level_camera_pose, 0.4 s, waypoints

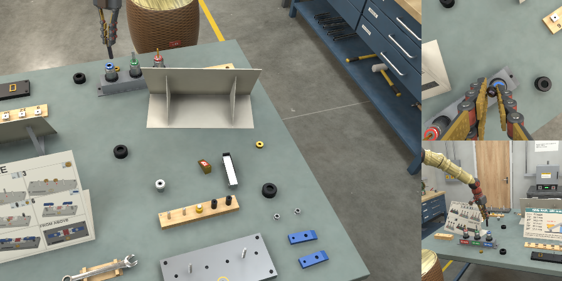R -353 900 1244, -8 95 -30, -97 0 26, 14. Base. Camera 1146, 3 76 64, 100 -4 0
R412725561492595470403500526014 B500500500

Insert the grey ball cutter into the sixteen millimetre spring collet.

R408729562490595470404499529000
